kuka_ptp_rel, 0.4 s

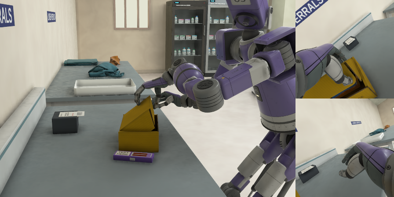R joints 21 49 -41 130 -56 -83 150, 451 -260 893, 92 9 -39, 24 -90 36, 24, tips 15 27 125, 21 66 125, 4 66 125, -13 67 122. L joints 93 15 -78 111 18 -91 74, 521 -77 943, 26 -4 -96, -95 18 -27, 57, tips 15 -8 125, 21 -81 126, 4 -80 125, -12 -78 122. Torso joints 412. Base. Camera 729 1326 1311, -15 -96 -24, -99 15 0

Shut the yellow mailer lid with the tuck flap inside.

R: PTP_REL {A1 10.74, A2 4.08, A3 2.84, A4 -6.37, A5 11.86, A6 11.09, A7 -11.04}
R: GRIP(24.7)
L: PTP_REL {A1 -4.37, A2 1.90, A3 -7.09, A4 3.57, A5 -17.40, A6 1.74, A7 5.95}
L: GRIP(42.7)
